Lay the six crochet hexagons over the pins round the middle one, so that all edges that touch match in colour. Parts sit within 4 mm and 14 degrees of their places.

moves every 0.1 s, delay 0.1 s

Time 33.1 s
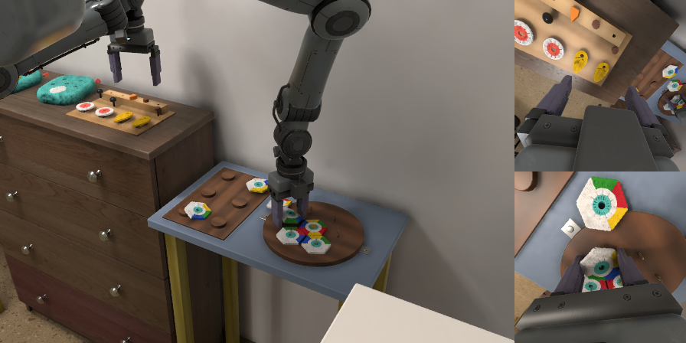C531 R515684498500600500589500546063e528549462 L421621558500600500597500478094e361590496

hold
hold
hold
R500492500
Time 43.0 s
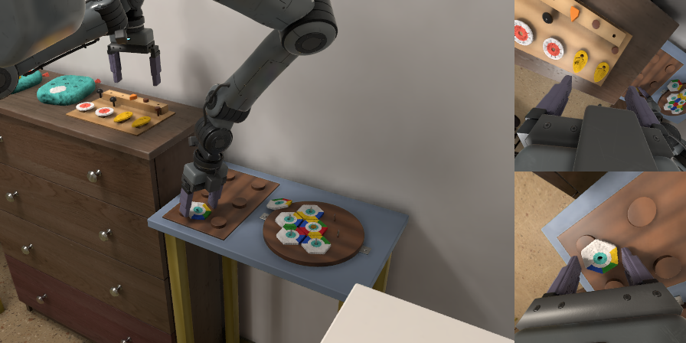C531 R460683508478597508578512561070e517560473 L421621558500600500597500478094e361590496

R500502500500500500500
hold
hold
hold
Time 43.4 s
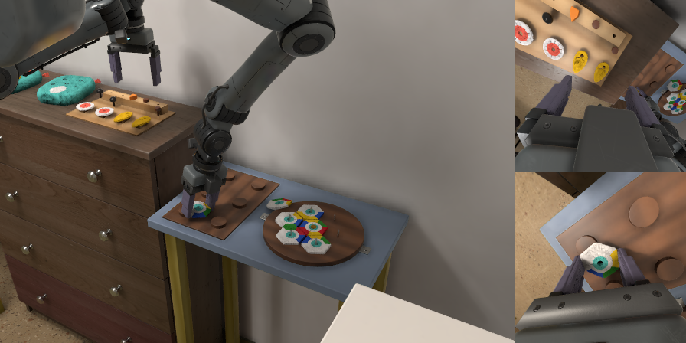C531 R460684508479597508578512562057e516560473 L421621558500600500597500478094e361590496

hold
hold
R500491500
R501482500500501500500e507487501
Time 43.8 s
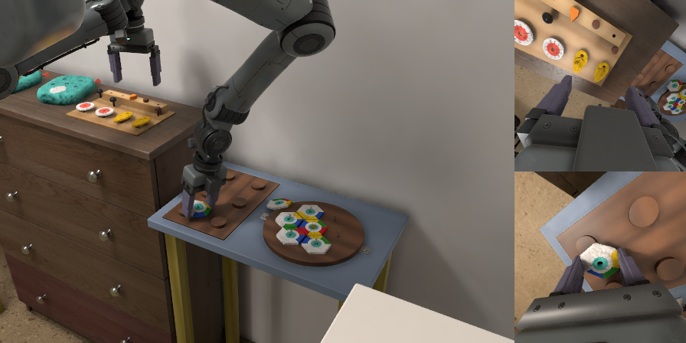C531 R460684508479597508578512562057e516560473 L421621558500600500597500478094e361590496

R504477501500504500500e511484498
R508476500498508500500
R516481497496515500500
R524488497495522500500
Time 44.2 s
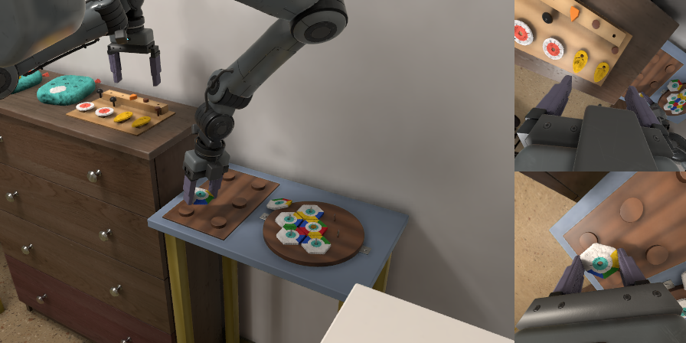C531 R462674507480598508583513554057e521554471 L421621558500600500597500478094e361590496

R533496496494527500500
R539499495493530499500
R542500494493531499500
R543501494494530499500
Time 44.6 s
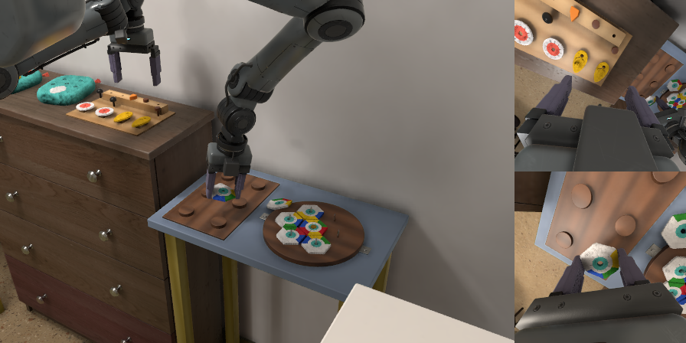C531 R478672505484598506598516513057e526551464 L421621558500600500597500478094e361590496

R543501495494530498500
R542500494495531498500
R542500495495531498500
R543500494495531498500
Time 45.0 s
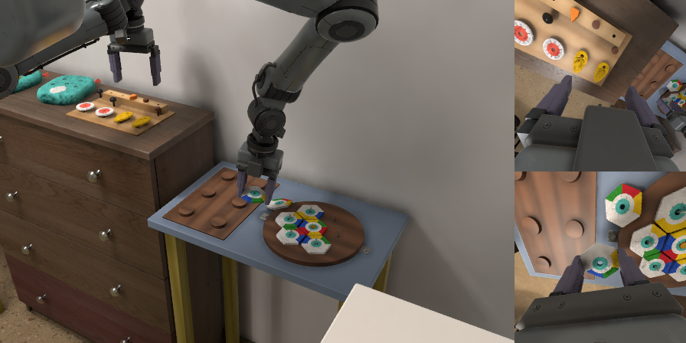C531 R497672503489599505593512465057e531549456 L421621558500600500597500478094e361590496

R543500495496531498500
R542500494497530498500e504495492
R543501495497530498500
R543502495497531497500
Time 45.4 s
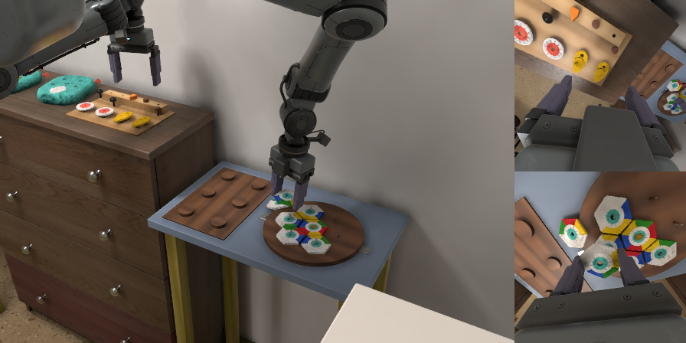C531 R516672500493600503567507426057e533547450 L421621558500600500597500478094e361590496

R542505494497531497500
R541507495498531497500
R535508496498529498500
R527509497499525498500
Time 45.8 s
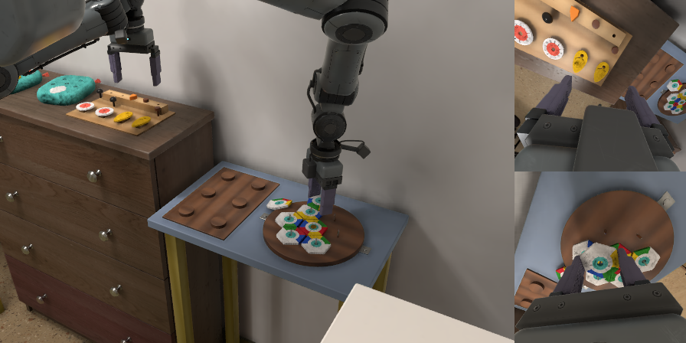C531 R534674498498600501525501403057e533548448 L421621558500600500597500478094e361590496

R518507498500518498500
R511505498500511499500
hold
R501500500500501500500
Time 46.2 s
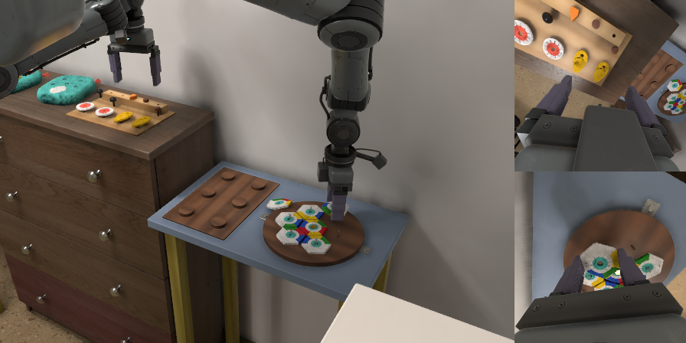C531 R542677497500600501501501400057e532551449 L421621558500600500597500478094e361590496

hold
R500500500
hold
R499504500499501500500
R500510500
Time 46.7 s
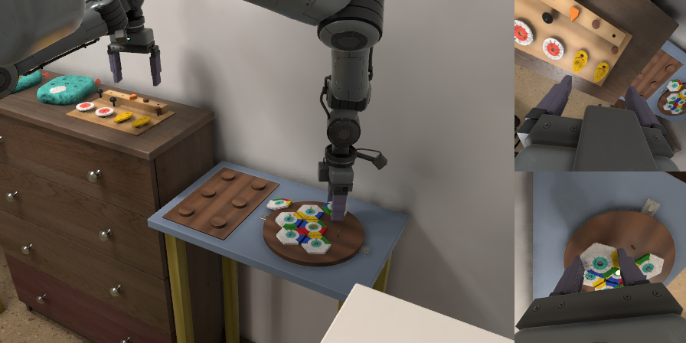C531 R542677497500600501501501400057e532551449 L421621558500600500597500478094e361590496

R499514500500501499500
R500514500500501499500
R500511500
R501507500500500500513
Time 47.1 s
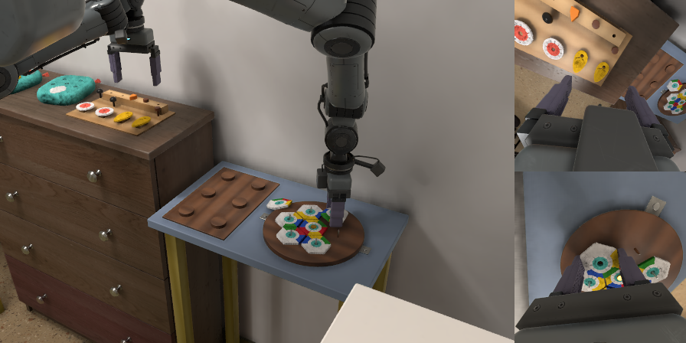C531 R541682497500600500499500400057e529555451 L421621558500600500597500478094e361590496

R501504500
hold
hold
hold
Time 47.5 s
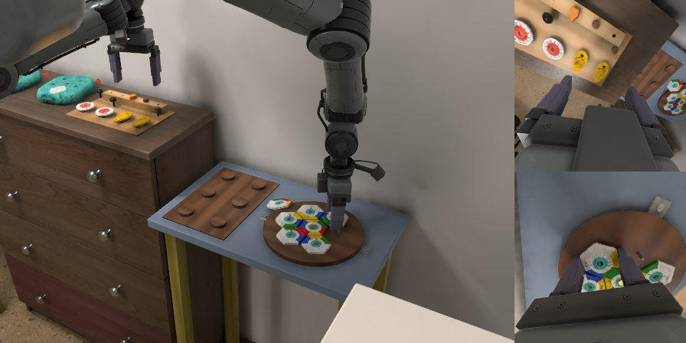C531 R542685497500600500499500400057e528556452 L421621558500600500597500478094e361590496

hold
hold
hold
R500491500
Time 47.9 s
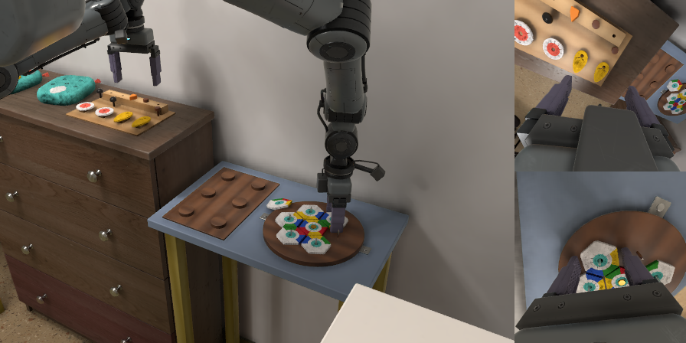C531 R542684497500600500499500400070e528556452 L421621558500600500597500478094e361590496

R499482501500501500500
R497476503499503500500
R492476504498507499500
R485481510497513498500
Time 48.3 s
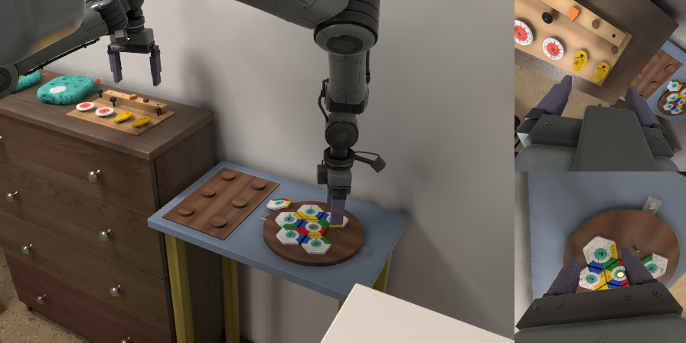C531 R541678498501600499497499400070e531552450 L421621558500600500597500478094e361590496

R477489514495519497500e496499516
R467497521494522495500
R462501525493524493500
R459505526493525492500
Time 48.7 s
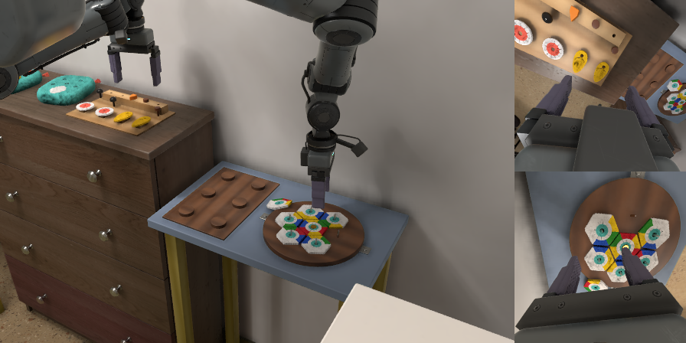C531 R531672504505600492470494405070e529552456 L421621558500600500597500478094e361590496

R460508526493525491500
R466511522495523491500
R473511517497520492500
R483509509498515494500
